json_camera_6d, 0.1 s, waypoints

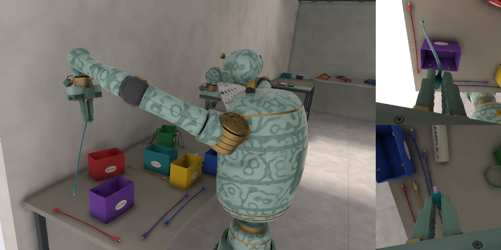R 111 -70 1572, -14 97 19, -87 -21 44, 11. L -371 -26 1056, 6 97 22, 67 -20 72, 11. Base. Camera 688, 6 -95 -31
{"right": {"position": [0.111, -0.070, 1.572], "rotation": [-0.469, 0.102, -0.878, -0.873, -0.207, 0.442], "gripper": 0.011}, "left": {"position": [-0.371, -0.026, 1.056], "rotation": [-0.743, -0.105, 0.661, 0.667, -0.198, 0.718], "gripper": 0.011}, "base": [0.000, 0.000, 0.000]}

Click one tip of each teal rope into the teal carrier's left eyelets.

{"right": {"position": [0.113, -0.133, 1.551], "rotation": [-0.469, 0.093, -0.878, -0.873, -0.199, 0.445], "gripper": 0.000}, "left": {"position": [-0.315, -0.082, 1.052], "rotation": [-0.979, 0.040, 0.199, 0.178, -0.303, 0.936], "gripper": 0.000}, "base": [0.000, 0.000, 0.000]}
